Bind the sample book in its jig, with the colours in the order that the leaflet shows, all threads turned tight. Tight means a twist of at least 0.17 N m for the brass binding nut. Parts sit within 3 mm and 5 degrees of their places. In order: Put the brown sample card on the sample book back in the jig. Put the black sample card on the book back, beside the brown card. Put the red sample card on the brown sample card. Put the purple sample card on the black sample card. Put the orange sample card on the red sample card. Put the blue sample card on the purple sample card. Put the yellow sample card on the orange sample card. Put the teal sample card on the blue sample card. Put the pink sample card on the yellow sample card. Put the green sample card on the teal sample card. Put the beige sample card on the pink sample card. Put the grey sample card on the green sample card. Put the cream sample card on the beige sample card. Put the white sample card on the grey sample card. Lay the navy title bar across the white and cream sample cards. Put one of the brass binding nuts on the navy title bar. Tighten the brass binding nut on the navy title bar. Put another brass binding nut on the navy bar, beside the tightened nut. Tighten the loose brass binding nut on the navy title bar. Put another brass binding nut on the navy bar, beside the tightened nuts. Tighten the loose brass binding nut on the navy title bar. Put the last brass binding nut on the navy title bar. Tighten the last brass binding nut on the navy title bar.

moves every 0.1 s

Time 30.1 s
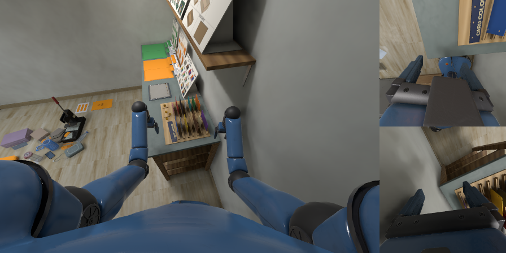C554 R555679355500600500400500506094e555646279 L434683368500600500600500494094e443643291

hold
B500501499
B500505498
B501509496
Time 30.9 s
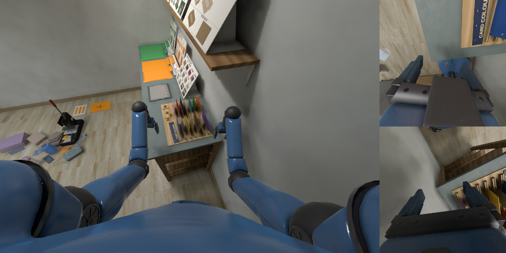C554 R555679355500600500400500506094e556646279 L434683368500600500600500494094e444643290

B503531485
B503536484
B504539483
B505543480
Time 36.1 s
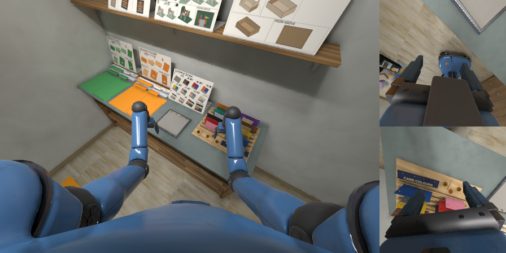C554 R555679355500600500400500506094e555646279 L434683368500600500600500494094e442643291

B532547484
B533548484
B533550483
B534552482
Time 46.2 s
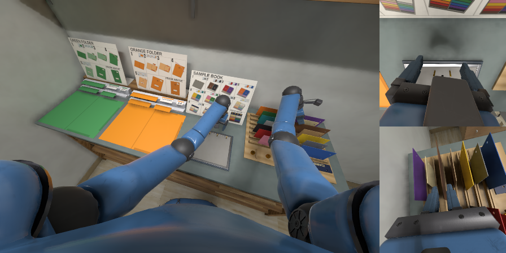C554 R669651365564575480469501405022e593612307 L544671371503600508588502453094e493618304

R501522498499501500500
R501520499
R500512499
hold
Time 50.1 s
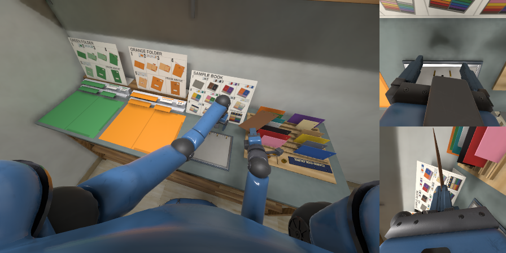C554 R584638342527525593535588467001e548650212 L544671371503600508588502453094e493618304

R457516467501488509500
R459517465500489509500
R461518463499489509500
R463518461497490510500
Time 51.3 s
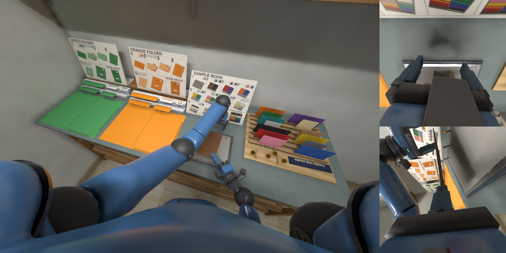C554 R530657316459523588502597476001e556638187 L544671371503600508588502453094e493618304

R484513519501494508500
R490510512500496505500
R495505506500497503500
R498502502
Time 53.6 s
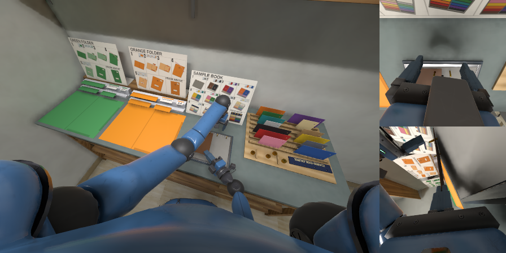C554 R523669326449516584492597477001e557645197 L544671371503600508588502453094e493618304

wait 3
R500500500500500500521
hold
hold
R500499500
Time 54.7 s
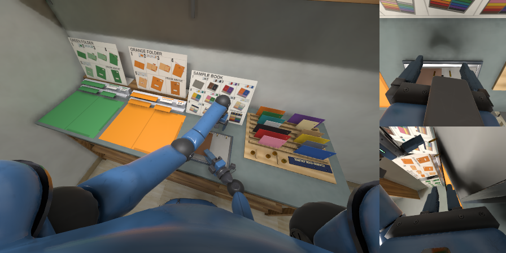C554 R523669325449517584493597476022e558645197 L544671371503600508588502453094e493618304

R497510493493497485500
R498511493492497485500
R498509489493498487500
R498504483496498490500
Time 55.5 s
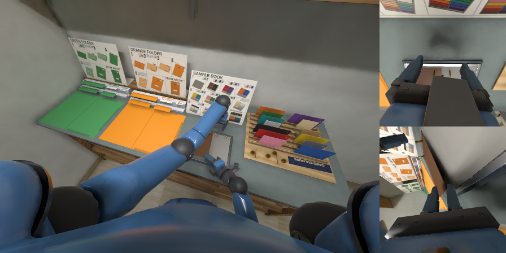C554 R524673320454547575520588457022e559645198 L544671371503600509588502453094e493618304

R519497523485506500500
R515498517489505499500
R509498509494503499500
R503498503498501500500
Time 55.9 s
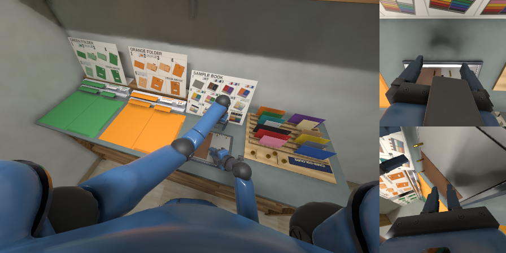C554 R532671328460561568517578439022e555650209 L544671371503600508588502453094e493618303

hold
hold
hold
hold
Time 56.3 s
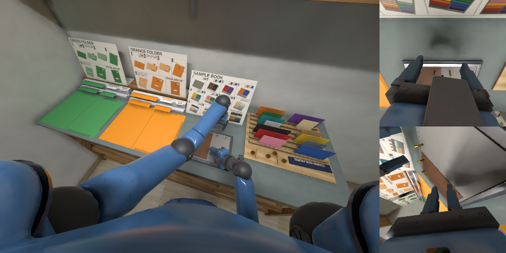C554 R532671328460562568517578439022e555650210 L544671371503600508588502453094e493618304

hold
R500501500
hold
hold
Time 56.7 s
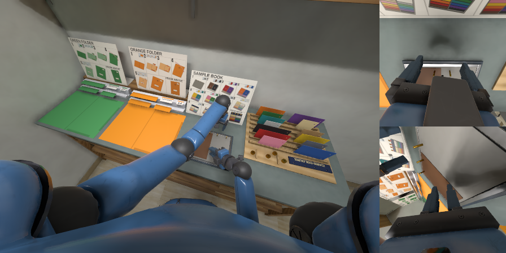C554 R532672328460562568517578439022e555650210 L544671371503600508588502453094e493618304

hold
L499500500
R498499500500499500500 L498500501 B500500498
R497499500 L496500501500499500500 B500500496
R496500501500499500500 L494500501 B501501494
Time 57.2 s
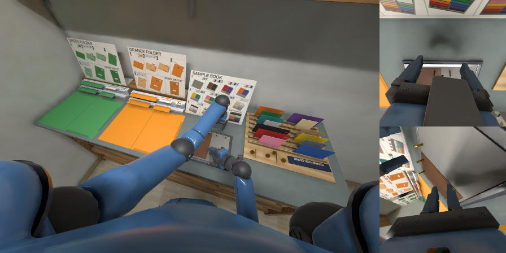C554 R531671328459562567517578439022e555650210 L543671371503600509589502454094e492618304

R494500501500498500500 L492500502500498500500 B501501492
R492500502500498500500 L490500502 B500500490
R492500502500498500500 L488500502500498500500 B500500489
R492499501500497500500 L487500502500497500500 B501501487
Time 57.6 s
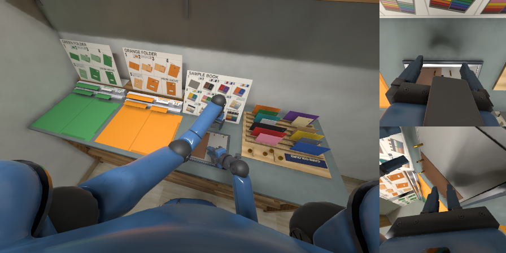C554 R528672329457562566519578440022e556651212 L538671372502600509590502457094e490621303

R490499501500497500500 L485499503500497500500 B501501485
R488500502500497500500 L483500503500497501500 B501500484
R487500502500496500500 L482500503500496501500 B501500483
R487500502500496500500 L482500503500496500500 B501501481
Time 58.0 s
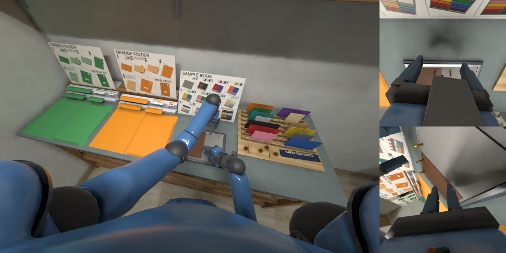C554 R522671330453562563523578441022e558651215 L531671374501600509592502462094e486623303

R486500501500496500500 L480500503500496500500 B501501480
R485499501500496500500 L479499502500496500500 B501501479
R485499501500496500500 L477499502500496500500 B501501478
R484500501500496500500 L477501502499496500500 B501501477
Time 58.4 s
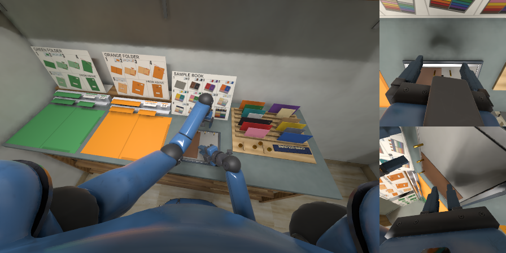C554 R516671331450562560526578443022e559652218 L521671375501600509595502467094e481627302

R484500501500495500500 L477500502500495500500 B501501477
R484500501500495500500 L477500501500495500500 B501501477
R484499500500495500500 L476500501500496500500 B502501477
R483500499500495500500 L476500500500496501500 B502501477
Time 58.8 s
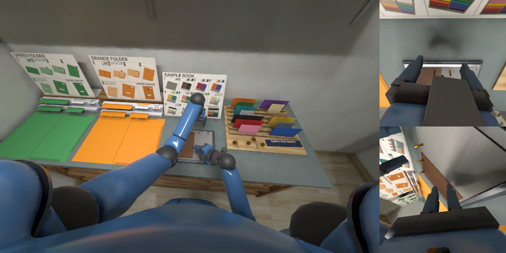C554 R509671331446562557530578445022e559653222 L512671376501600509596501473094e476631301

R483500500500495501500 L477500500500495501500 B501501477
R484499500500496501500 L478500500500495500500 B501501477
R485499499500496500500 L477499499500496500500 B501501477
R485500498500495500500 L478499498500496500500 B501501478
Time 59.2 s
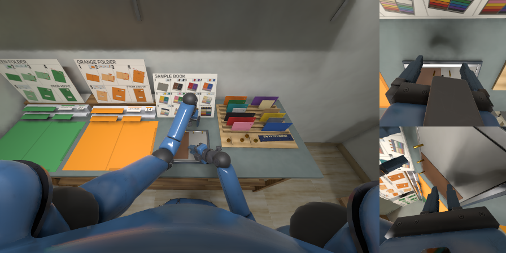C554 R501671331441562553534578447022e560654226 L500671375500600509598502481094e470634299

R486500498500496500500 L479500498500496500500 B501500480
R486500499500496500500 L481500499500496500500 B501500481
R488499499500496500500 L482500498499496500500 B501501481
R489499498500497500500 L483500498499497500500 B501501482
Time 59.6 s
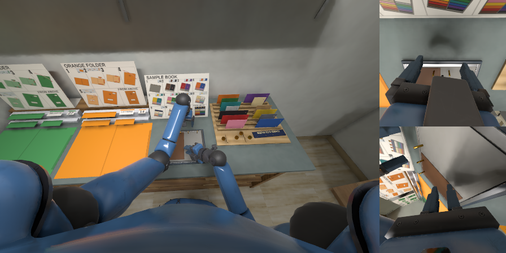C554 R496671330439562549537578449022e559654229 L493671375500600508599501487094e466636298

R489500498500497500500 L484500498500497500500 B501501484
R490500498500497500500 L486500498500497501500 B501501486
R491500498500498500500 L488500498500498501500 B501500488
R493499499500498500500 L489500498500498500500 B500500489
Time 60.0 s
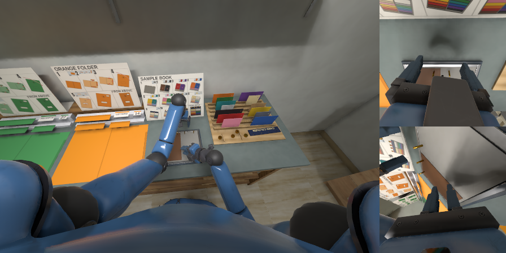C554 R491672330437562547539578450022e559654231 L486671374499600508600502491094e464638297

R494499499500498500500 L491499498500498500500 B500500491
R495500499 L493499498 B500500493
R496500499500499500500 L495500499500499500500 B501500495
L497500500 B500501497
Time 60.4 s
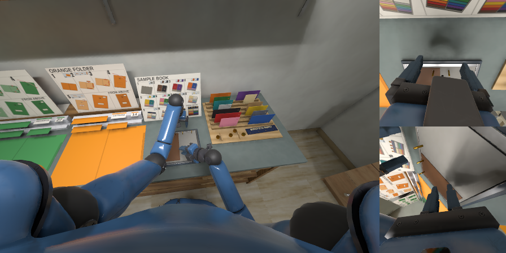C554 R489671329436562545540578451022e559655232 L483671374499600508600502493094e462639296

hold
hold
hold
hold
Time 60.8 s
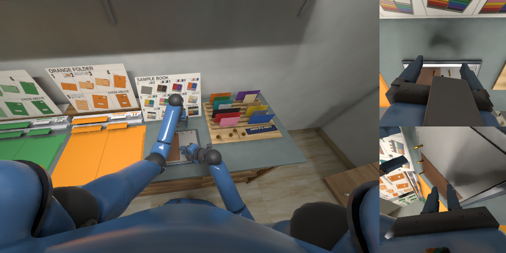C554 R489671329436562545540578451022e559655232 L483671373499600508600502493094e462639296

hold
R515495519497506492500
R530489537494512484500
R535486543493515482500
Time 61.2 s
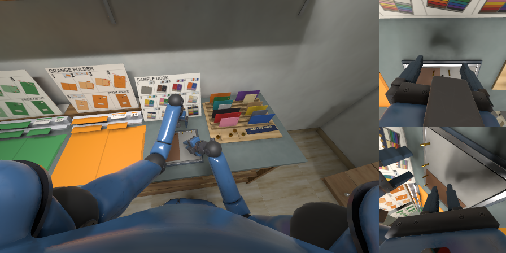C554 R498669340451573548545568442022e555655240 L483671374499600508600502493094e462639296

R536487543493515481500
R536486543492515481500
R535485542492516482500
R535484541492516483500
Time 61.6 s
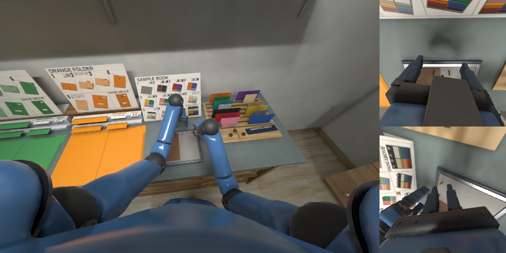C554 R513663358484587546545548425022e547652263 L483671373499600508600502493094e462639296

R535482541492515483500
R536481540492515481500
R537481538492515480500
R537481535492516479500
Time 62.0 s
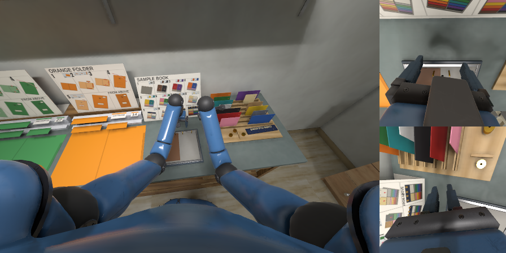C554 R529655375519592534536526410022e540641286 L483671373499600508600502493094e462639296

R535483532493516478500
R530488530494515477500
R525493528495515476500
R519496524496513478500
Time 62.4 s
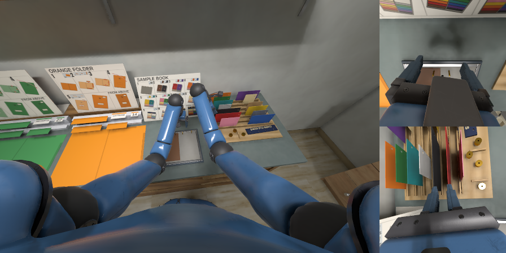C554 R542651388555582516519506402022e534626303 L483671373499600508600502493094e462639296

R513498519497510481500
R509499514498507486500
R506499509499504491500
R503499505499502495500
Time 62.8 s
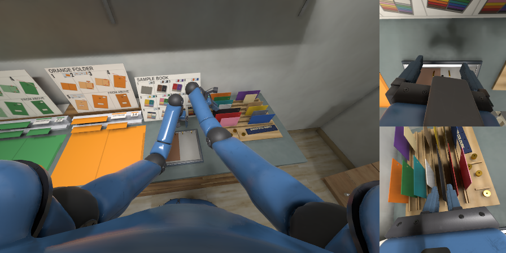C554 R546651393570571508511500401022e530612313 L483671373499600508600502493094e462639296

hold
R500499500
hold
hold
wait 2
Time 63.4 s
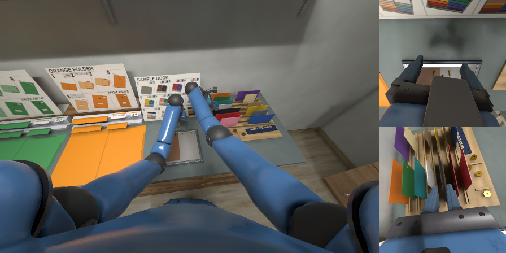C554 R546651394571570507510500401022e530610314 L483671373499600508600502493094e462639296

R500499499
hold
hold
R500509500
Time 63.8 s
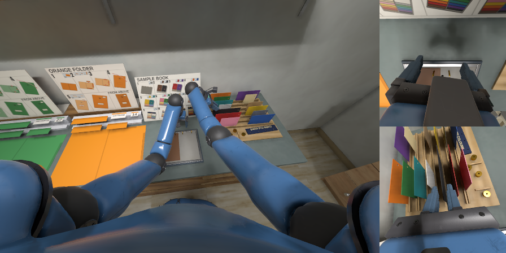C554 R546651394571570507510500401022e530610314 L483671373499600508600502493094e462639296

R500518500
R500520499
R499518500
R499512500
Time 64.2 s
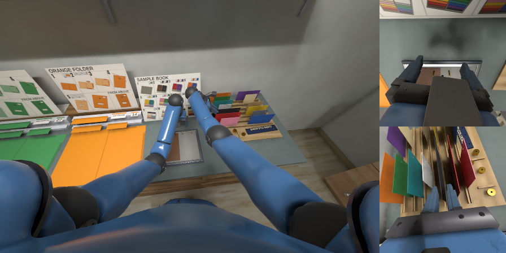C554 R546659394572569507510500401022e530609314 L483671373499600508600502493094e462639296

hold
R500500499501499500500
R500499499501499500478
R500500500500500500500
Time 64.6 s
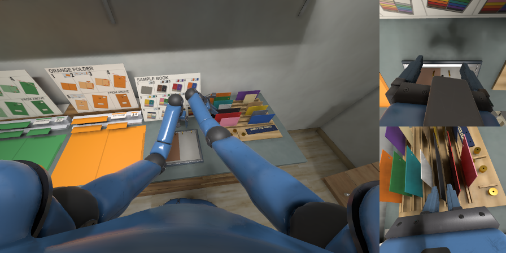C554 R546660394571569508511500401022e530611313 L483671373499600508600502493094e462639296

hold
hold
hold
hold
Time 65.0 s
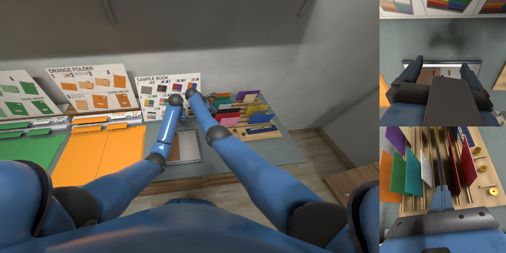C554 R546660394572569508511500401002e530610314 L483671373499600508600502493094e462639296

hold
hold
R500487500
R500472500
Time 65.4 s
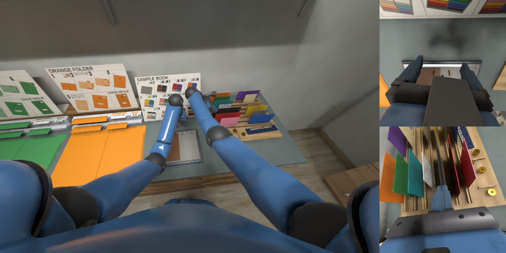C554 R546656394571570508511500401001e530610314 L483671373499600508600502493094e462639296

R498460499503499500500
R497453497505497501500
R494450496508495504500
R491452496510494507500
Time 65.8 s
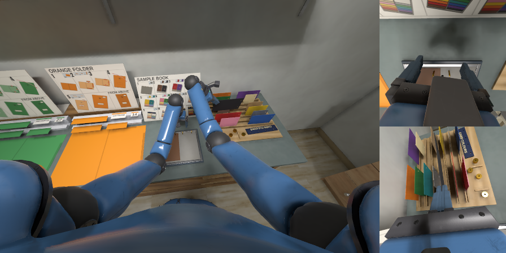C554 R544636393567572519516511402001e530616310 L483671373499600508600502493094e462639296

R488460495511492510500
R487468495512489513500
R487476496512488514500
R488483495511487513500
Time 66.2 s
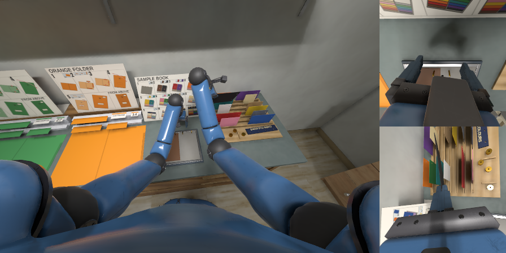C554 R538622391547578542528532410001e532623305 L483671373499600508600502493094e462639296

R489489494510486513500
R489493493510486513500
R490497491510486512500
R491501489509485512500
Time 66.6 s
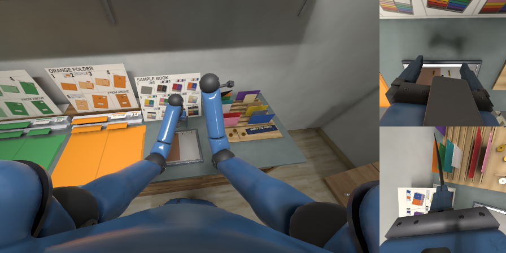C554 R534620388523577560538550422001e537631298 L483671373499600508600502493094e462639296

R492506485508484513500
R493509481507483513500
R495514476506483512500
R496518471506483512500
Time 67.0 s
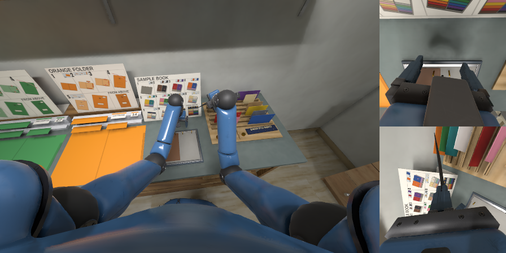C554 R530624379492571570544566439001e546642285 L483671373499600508600502493094e462639296

R497522465505484513500
R498524460504485513500
R499525457503486513500
R500525456502488513500
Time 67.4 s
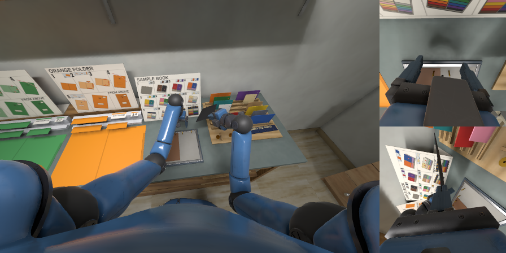C554 R529636360459560569542579456001e554652262 L483671373499600508600502493094e462639296

R499524455502490513500
R498523455502492513500
R497522455503493514500
R496521455505495515500
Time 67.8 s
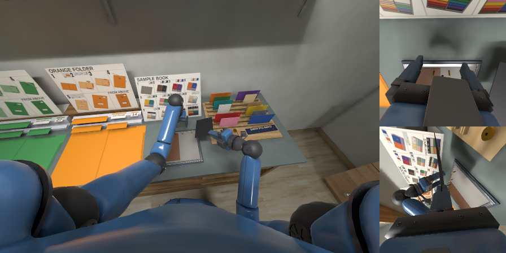C554 R528646339440546565529589464001e554655234 L483671373499600508600502493094e462639296

R493521456506497515500
R487522460507498515500
R475524472508497514500
R467524484507495512500
